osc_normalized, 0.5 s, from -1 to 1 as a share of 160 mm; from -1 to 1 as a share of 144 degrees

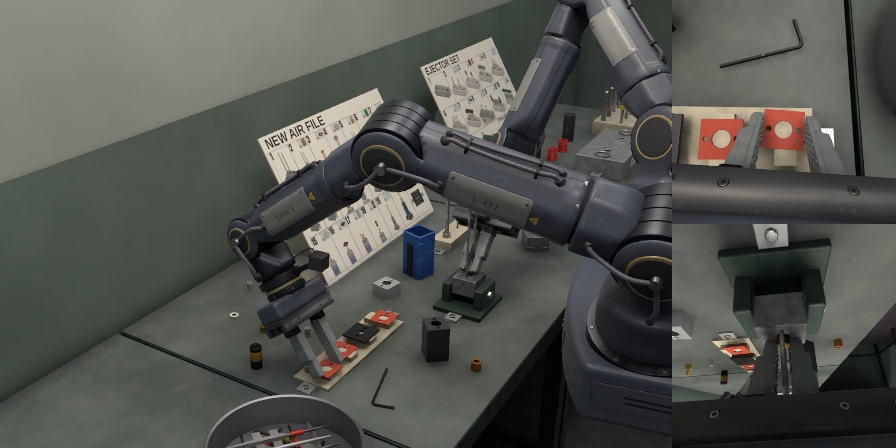R 362 -120 77, 13 66 -74, -98 19 0, 10. L 508 180 27, -56 14 -82, 25 97 0, 37. Base. Camera 77 1126 721, 36 -84 -41, -92 -39 -2

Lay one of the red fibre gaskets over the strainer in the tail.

[0.000, 0.002, 0.002, 0.000, 0.000, 0.000, 0.60, -0.134, -0.275, 0.396, 0.000, -0.001, 0.004, 0.40, 0.000, 0.000, 0.000]
